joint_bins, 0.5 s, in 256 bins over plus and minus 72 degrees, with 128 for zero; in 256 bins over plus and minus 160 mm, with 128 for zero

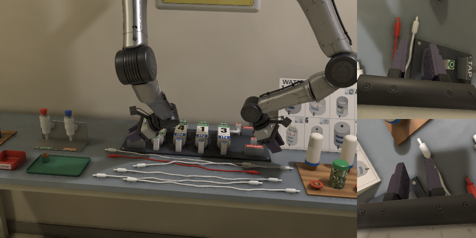R joints -17 35 -62 99 -15 -95 7, 63 -280 83, 2 -60 -80, -90 35 -28, 28. L joints -41 -6 -11 88 -78 -70 -31, 69 261 89, 18 81 -56, 95 1 32, 28. Torso joints 634. Base. Camera -1172 -33 678, 92 9 -38, 11 -99 2

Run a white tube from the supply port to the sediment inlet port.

136 119 117 107 125 116 108 76 137 126 121 111 145 103 130 77 128 128 128 128
